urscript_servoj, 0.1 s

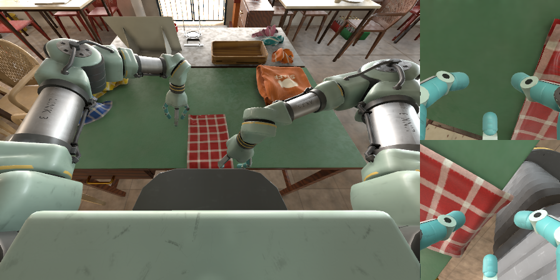R joints 90 32 -108 139 -132 82 84, 313 -80 884, 0 17 -98, -100 -5 -1, 61, tips 0 -39 147, 33 19 147, -33 19 147. L joints 94 17 -118 72 -106 99 -30, 538 164 867, -20 21 -96, 60 -75 -29, 53, tips 0 35 147, 30 -17 147, -30 -17 147. Torso joints 368. Base. Head 0 58. Camera 96 -1 1388, 53 0 -85, 0 -100 0
servoj([1.5680, 0.5605, -1.8897, 2.4282, -2.2952, 1.4248, 1.4575]) # right
rq_move(145) # right
set_thumb([0.000, -0.039, 0.147]) # right
set_index([0.033, 0.019, 0.147]) # right
set_middle([-0.033, 0.019, 0.147]) # right
servoj([1.6443, 0.2943, -2.0670, 1.2575, -1.8427, 1.7212, -0.5300]) # left
rq_move(159) # left
set_thumb([0.000, 0.035, 0.147]) # left
set_index([0.030, -0.017, 0.147]) # left
set_middle([-0.030, -0.017, 0.147]) # left
set_torso([0.368])
set_base([0.000, 0.000, 0.0000])
set_head([-0.0005, 1.0124])

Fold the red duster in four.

servoj([1.5605, 0.6166, -1.9165, 2.4478, -2.3261, 1.3405, 1.4057]) # right
rq_move(142) # right
set_thumb([0.000, -0.040, 0.147]) # right
set_index([0.034, 0.020, 0.147]) # right
set_middle([-0.034, 0.020, 0.147]) # right
servoj([1.6194, 0.4728, -1.9501, 1.5678, -1.8641, 1.5830, -0.2090]) # left
rq_move(153) # left
set_thumb([0.000, 0.037, 0.147]) # left
set_index([0.032, -0.018, 0.147]) # left
set_middle([-0.031, -0.018, 0.147]) # left
set_base([0.000, 0.000, -0.0002])
set_head([-0.0033, 1.0099])
